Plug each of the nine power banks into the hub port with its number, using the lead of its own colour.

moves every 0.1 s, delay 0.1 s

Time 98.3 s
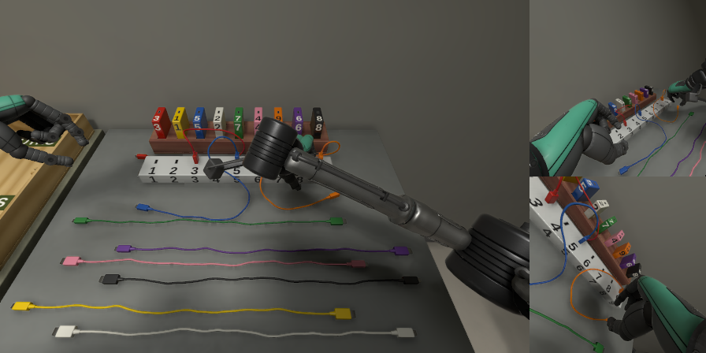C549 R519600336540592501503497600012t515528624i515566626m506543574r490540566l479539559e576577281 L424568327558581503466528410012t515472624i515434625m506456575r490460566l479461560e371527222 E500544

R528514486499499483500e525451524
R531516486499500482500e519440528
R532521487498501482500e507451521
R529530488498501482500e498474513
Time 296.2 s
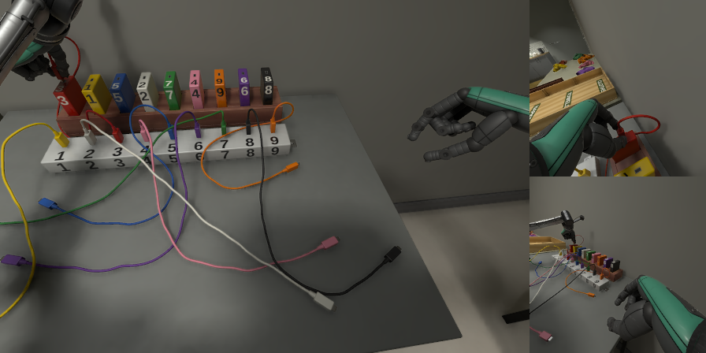C551 R565566322442582497457473586012t515527624i515567625m506544574r490540566l479539560e626519224 L400568375490592538599510502000t516464625i516443626m507456565r490458558l478459553e409554278 E492540

L501500502
L501500502
L501500502
hold
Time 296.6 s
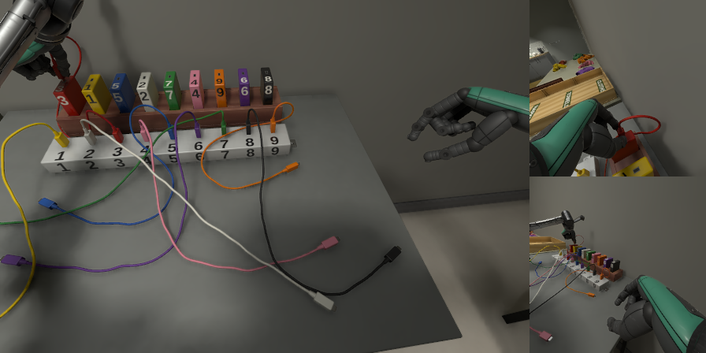C551 R565566322442582497457473586012t515527624i515567625m506544574r490540566l479539560e626519224 L400568376490592538599510502000t516464625i516443626m507456565r490458558l478459553e410554278 E492540

L500500500
hold
hold
L500501500
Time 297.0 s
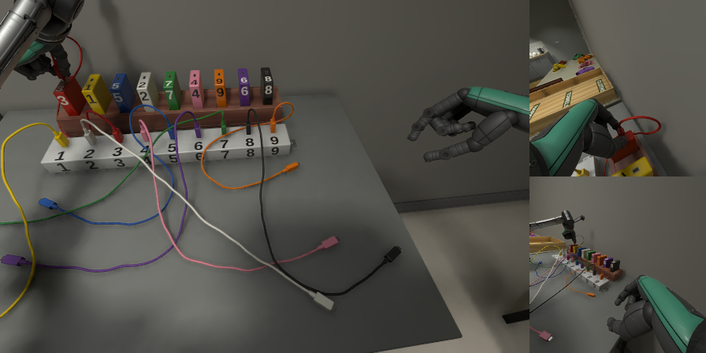C551 R565566322442582497457473586012t515527624i515567625m506544574r490540566l479539560e626519224 L400568376490592538599510502000t516464625i516443626m507456565r490458558l478459553e410554278 E492540

hold
L500502500
L500502500
L500503500
L500504500t501490497i502509497
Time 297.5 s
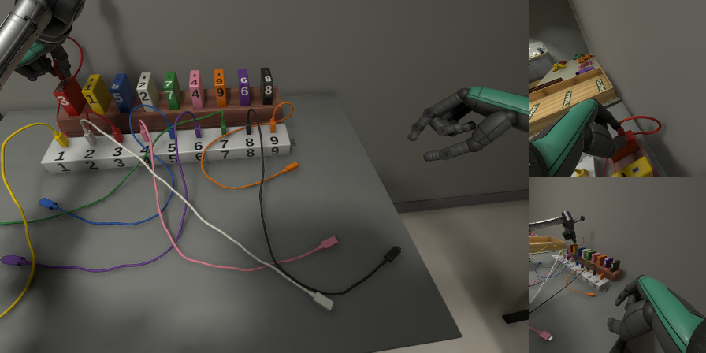C551 R565566322442582497457472586012t515527624i515567625m506544574r490540566l479539560e626519224 L400569376490592538599510502000t516464625i516443626m507456565r490458558l478459553e410554278 E492540

L500505500t501489497i502510497m499500499r500499499l500499499
L500505500t501488496i502512496
Lt501487495i502513495m500499498r500499498
Lt501486495i502515494l500500499
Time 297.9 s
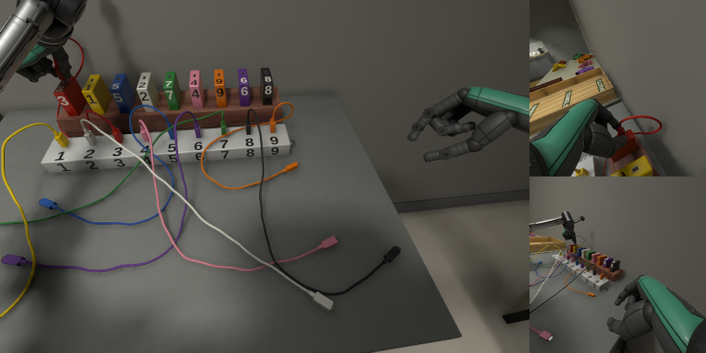C551 R565566322442582497457472586012t515527624i515567625m506544574r490540566l479539560e626519224 L400569376490592538599510502000t516463624i517443626m506456564r490457557l478458552e410554278 E492540

Lt500485495i502516494
hold
hold
Lt501486495
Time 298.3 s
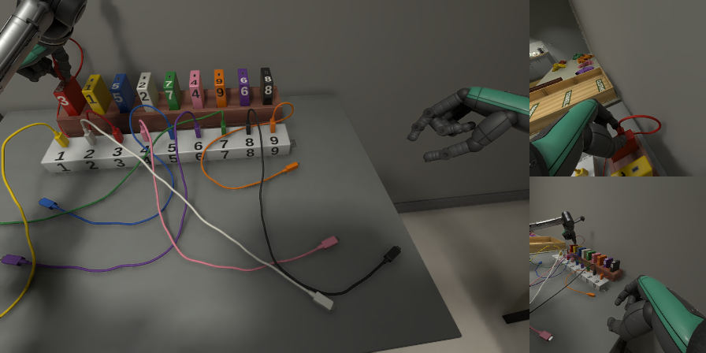C551 R565566322442582497457472586012t515527624i515567625m506544574r490540566l479539560e626519224 L400569376490592538599510502000t516462624i516443626m507455563r490457556l478459551e410554278 E492540

Lt501484494i503518493
Lt501482493i503520492
L499504500
L499505499
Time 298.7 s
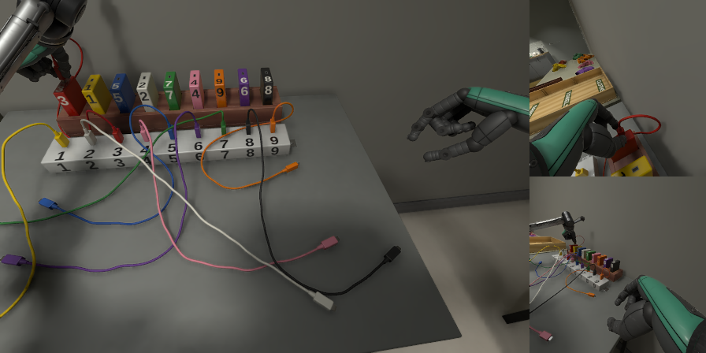C551 R565566322442582497457472586012t515527624i515567625m506544574r490540566l479539560e626519224 L400569376490592538599510502000t516462624i516443626m507455563r490457556l478459551e410554278 E492540

hold
L499505499
hold
hold
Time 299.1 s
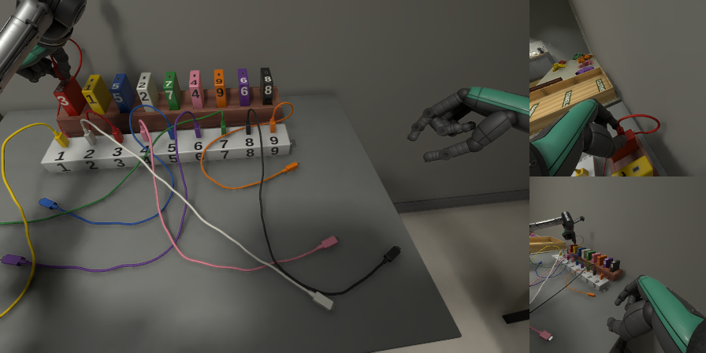C551 R565566322442582497457472586012t515527624i515567625m506544574r490540566l479539560e626519224 L400569376490592538599510502000t516462624i516443626m507455563r490457556l478459551e410555278 E492540

L500505500499496500500
L500505500499492500500
L501505500499490500500e508494507
L501505500500491500500
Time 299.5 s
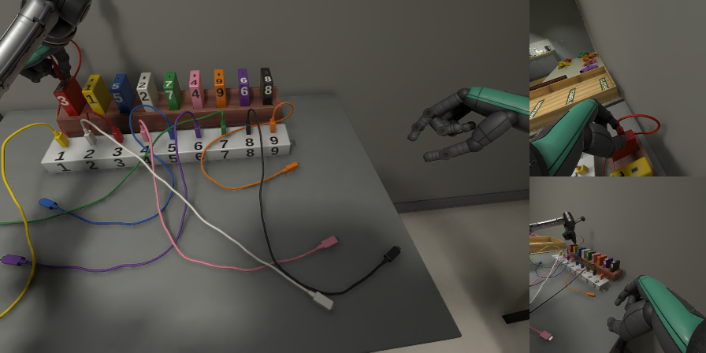C551 R565566322442582497457472586012t515527624i515567625m506544574r490540566l479539560e626519224 L400569376486592537599510511000t516462624i516443626m507455563r490457556l478459551e412553280 E492540

L500506500
L499506500499500499500
L499506499499502499500
hold
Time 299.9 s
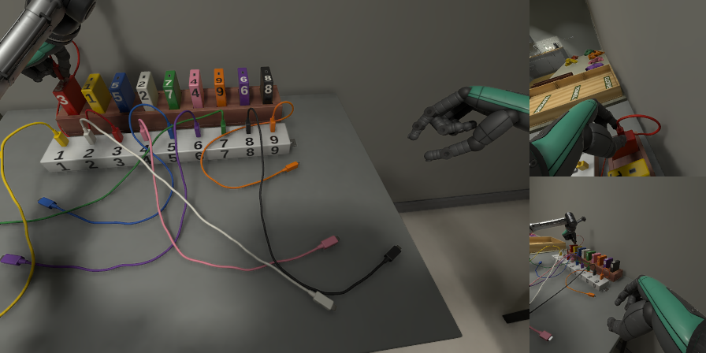C551 R565565321442582497457472586012t515527624i515567625m506544574r490540566l479539560e626519224 L400569375486592537599510514000t516462624i516443626m507455563r490457556l478459551e412552281 E492540

hold
L500506501499500500500
hold
hold
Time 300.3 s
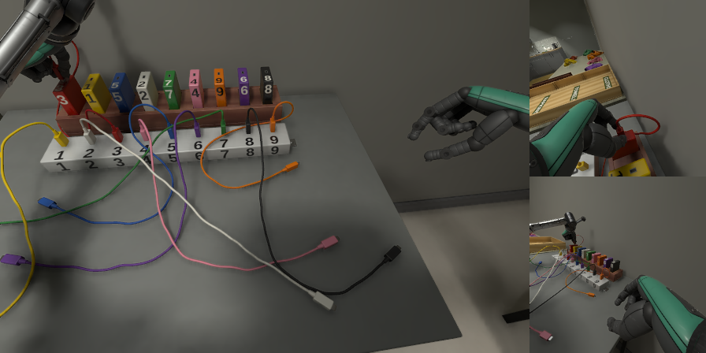C551 R565565321442582497457472586012t515527624i515567625m506544574r490540566l479539560e626519224 L400569375485592537599510513000t516462624i516443626m507455563r490457556l478459551e412552280 E492540

L499507500t500479491i504524489
L499509500t502470485i506533483
L499510500t502469485i506534482
L499511501
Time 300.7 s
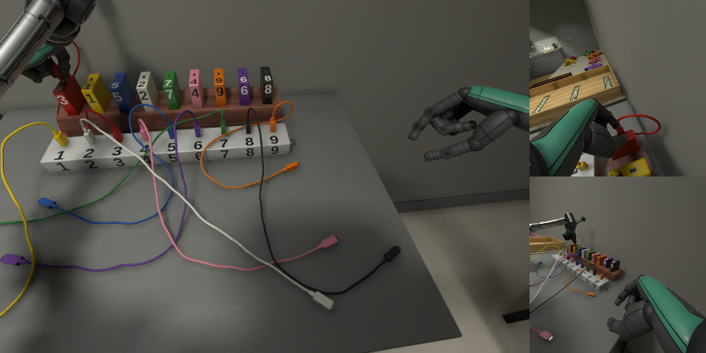C551 R565565322442582497457472586012t515527624i515567625m506544574r490540566l479539560e626519224 L400569376485591538599510513000t517461624i517443626m507455563r490457556l478459551e412553280 E492540

L499511501i506534481
R499500501
hold
hold
L499511500t502466482i507536479
